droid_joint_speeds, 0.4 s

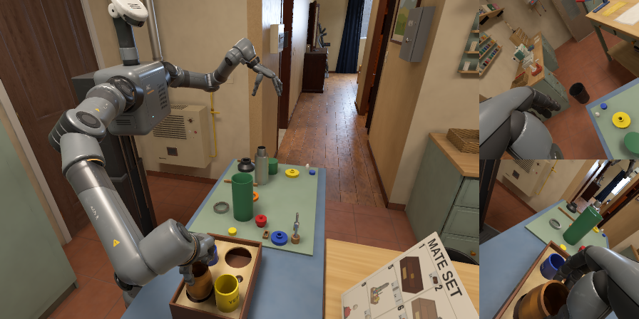R joints 35 89 -78 50 -24 82 48, 415 -580 132, 0 2 -100, 16 99 2, 47, tips 17 13 124, 26 77 125, 6 77 124, -14 43 56. L joints 42 60 -21 124 53 -97 51, 567 215 376, 0 0 -100, -100 0 0, 96, tips 17 13 122, 29 -106 123, 6 -107 125, -18 -107 121. Torso joints 801. Base. Camera 589 -1009 663, -12 88 -46, 99 11 -4

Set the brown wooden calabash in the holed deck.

[-0.06, -0.16, -0.02, -0.15, 0.02, -0.04, -0.08, 0.66, 0.000, 0.000, 0.000, 0.000, 0.000, 0.000, 0.000, 0.000, 0.000, 0.000, 0.000, 0.000, 0.00, 0.00, 0.00, 0.00, 0.00, 0.00, 0.00, 0.00, 0.000, 0.000, 0.000, 0.000, 0.000, 0.000, 0.000, 0.000, 0.000, 0.000, 0.000, 0.000, 0.000, 0.000, 0.000, 0.000]
